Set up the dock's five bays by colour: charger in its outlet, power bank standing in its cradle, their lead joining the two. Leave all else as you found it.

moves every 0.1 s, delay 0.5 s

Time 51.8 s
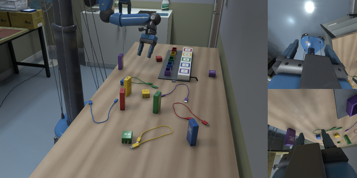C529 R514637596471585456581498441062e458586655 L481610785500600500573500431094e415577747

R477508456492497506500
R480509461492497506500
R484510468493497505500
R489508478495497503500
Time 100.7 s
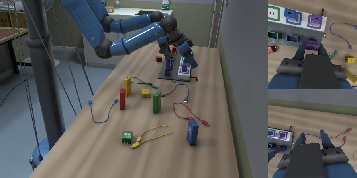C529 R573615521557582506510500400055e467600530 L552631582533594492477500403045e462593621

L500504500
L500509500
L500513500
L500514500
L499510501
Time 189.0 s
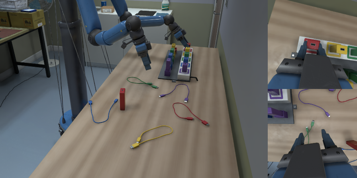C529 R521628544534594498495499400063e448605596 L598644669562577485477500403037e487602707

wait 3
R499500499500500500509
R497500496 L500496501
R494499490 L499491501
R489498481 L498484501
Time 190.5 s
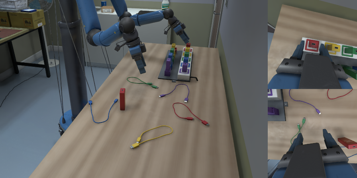C529 R512627528534594498495500400072e447603588 L595631673562577485477500403055e486603709

R476501462 L490489545501500502500
R479504466 L490490545501500502500
R483506472 L489491544501500502500
R489506482 L491491540
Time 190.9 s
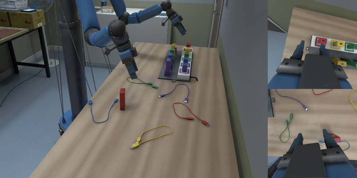C529 R501626510534594498495500400072e446599578 L591623690560579485477500403055e483605715

R493506490 L493492534500499502500
R497503495 L495495524
L497497515
L498499507501500500500
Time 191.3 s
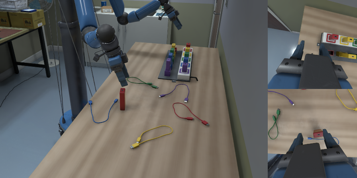C529 R492627496534594498495500400072e444595570 L587619708557581486476500403055e481605719

hold
hold
R500500501501500500500
hold
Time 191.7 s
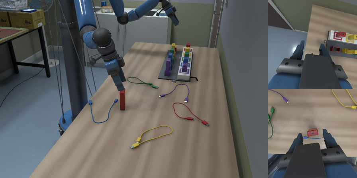C529 R490629492534594498495499400072e443593566 L584616721556582486477499403055e481606724

R500502500
R499506500
R499511500
R500516500
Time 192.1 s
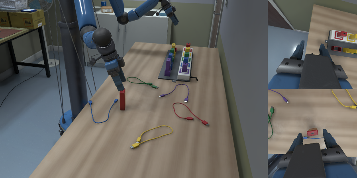C529 R490630492534594498495500400072e444593566 L583616722556582487477500403055e480606724

R500519501
R500518501
R499514500
R499509500
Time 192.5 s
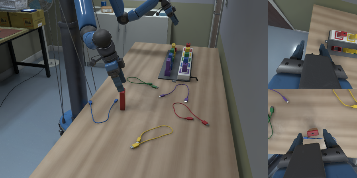C529 R490632492534594499495500400072e443594567 L583616722556582487477500403055e480606724

R500505500
hold
hold
R500499500500499500460
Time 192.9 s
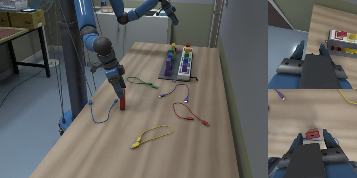C529 R490640492534594499495500400072e443595568 L583616722556582487477500403055e480606724

R500499500500499500460
R499499500500500500460
hold
R500500500500500500460
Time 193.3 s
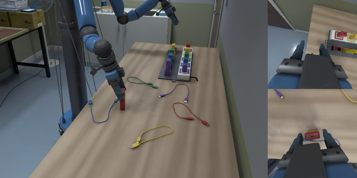C529 R490641492534594498495500400072e443595568 L583616722556582487477500403055e480606724

R500500500500500500460
R500500500500500500460
R500500501500500500490
R500500501500500500490
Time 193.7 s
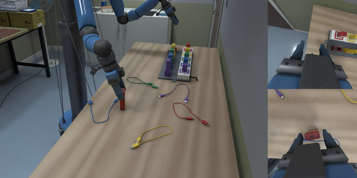C529 R490641492534594499495500400064e443595568 L583616722556582487477500403055e480606724

R500500500500500500490
hold
hold
hold
hold
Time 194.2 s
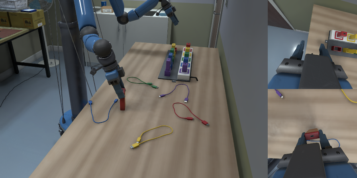C529 R490641492534594499495500400045e443595568 L583616722556582487477500403055e480606724

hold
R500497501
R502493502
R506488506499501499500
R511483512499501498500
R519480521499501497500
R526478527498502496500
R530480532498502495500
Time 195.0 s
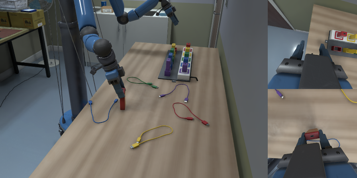C529 R490640493534594499495500400045e443595568 L583616722556582487477500403055e480606724

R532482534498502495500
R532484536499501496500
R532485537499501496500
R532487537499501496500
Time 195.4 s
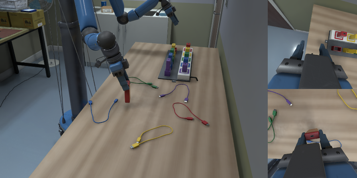C529 R498632501538592495493498400046e444598575 L583616722556582487477500403055e480606724

R531487537499501497500
R531487537500501497500
R531488538500501496500
R531488538499501496500
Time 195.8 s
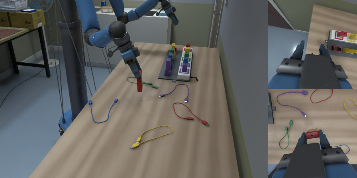C529 R512624517544590492490496401045e446602584 L583616722556582487477500403055e480606724

R531489538499500497500
R530490539499500497500
R530490540500501497500
R529490540500501497500
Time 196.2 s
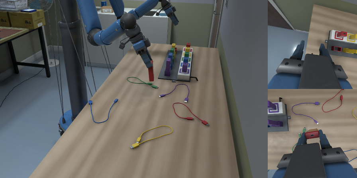C529 R524619532547588490488495401045e449604590 L583616722556582487477500403055e480606724

R529491541500500497500
R528493542500500497500
R527493542500500497500
R525494543501500498500
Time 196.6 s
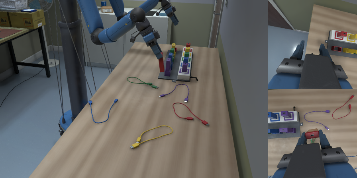C529 R540614551551585488486494401045e453605598 L583616722556582487477500403055e480606724

R524496543501500498500
R523497544501501498500
R522497545
R521498546501500499500
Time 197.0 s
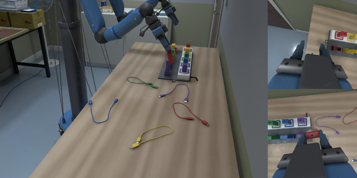C529 R551611568554583487486495401045e456604602 L583616722556582487477500403055e480606724

R519500546
R518501547501500499500
R517502547502500500500
R516502547502500501500
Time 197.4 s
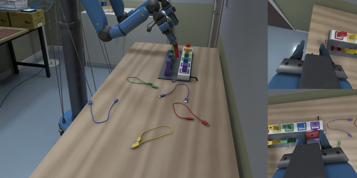C529 R563610590556582488484496401045e462603610 L583616722556582487477500403055e480606724

R514503548
R513505549501500501500
R511506549502501502500
R509507548502501502500
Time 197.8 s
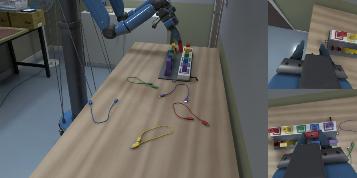C529 R570610608557582489484497401045e466601615 L584616722556582487477500403055e480606724

R507509548502500503500
R505511548502501504500
R503512549502501505500
R499514548502501506500
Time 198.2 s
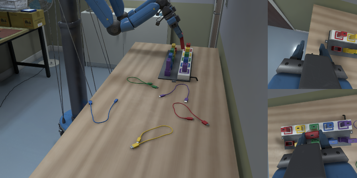C529 R577613632555583490483499401045e473597625 L584616722556582487477500403055e480606724

R495516546502502508500
R492518539502502509500
R491517532502502508500
R492513521502502507500
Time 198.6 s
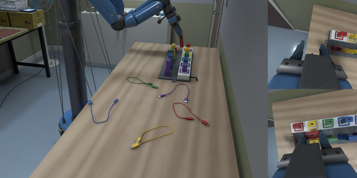C529 R579618654549587491481501402045e478592635 L583616722556582487477500403055e480606724

R494508512501501505500
R497503505
hold
hold
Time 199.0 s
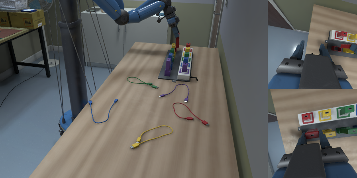C529 R576626672538592492478501402045e483586643 L584616722556582487477500403055e480606724

R499500500
R498500500500500499500
R498501500
R499502501499500498500
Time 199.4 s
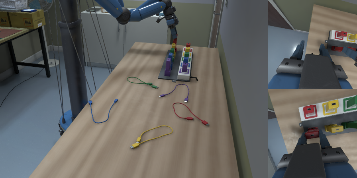C529 R575628675533594492477500403045e484584645 L584616722556582487477500403055e480606724

R499503501
R499504500
R500504499
R500504499
hold
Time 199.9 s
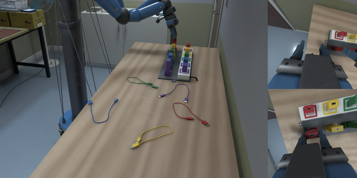C529 R574628675535594492477501403045e482585645 L583616722556582487477500403055e480606724

hold
hold
R500504500
R500509500
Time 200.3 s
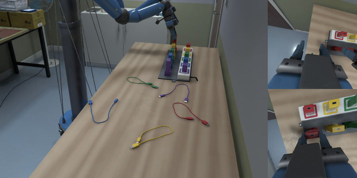C529 R574630675536593492477500403045e482585645 L583616722556582487477500403055e480606724

R499513500
R499515500
R500511500
R500505500
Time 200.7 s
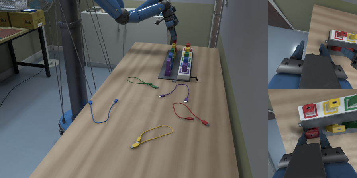C529 R574631675536593492477500403045e482585645 L583616722556582487477500403055e480606724

R499501500
R499501500
hold
hold
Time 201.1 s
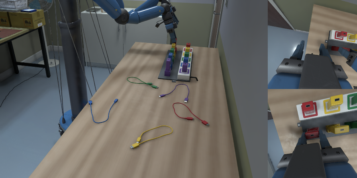C529 R574636675536593492477500403045e482586645 L584616722556582487477500403055e480606724

R500501500500500501518
hold
hold
hold
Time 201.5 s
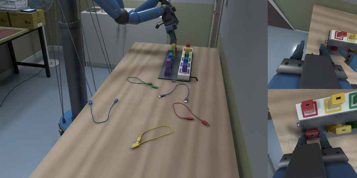C529 R574637675536593492477500403045e482586645 L583616722556582487477500403055e480606724

R499501500
hold
R500497500
R500493500
R499487500
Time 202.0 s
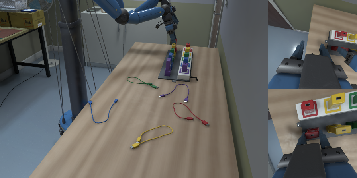C529 R574638675535593492477500403056e482586645 L583616722556582487477500403055e480606724

R498479499
R496474493499499501470
R493473484498496503500
R490478474497494505500
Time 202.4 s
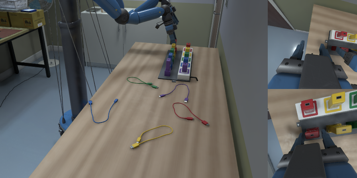C529 R574637675535593492477500403063e482586645 L583616722556582487477500403055e480606724

R487485463495493507500
R485491455495492508500
R484496452495492507500
R484498453495493507500
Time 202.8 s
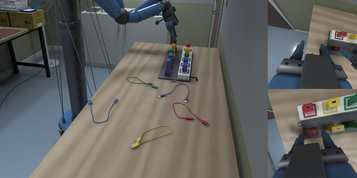C529 R573628673534594491479499402063e481586643 L584616722556582487477500403055e480606724

R486499458495493506500
R489499468496495505500
R493499479497497504500
R496499488498498502500
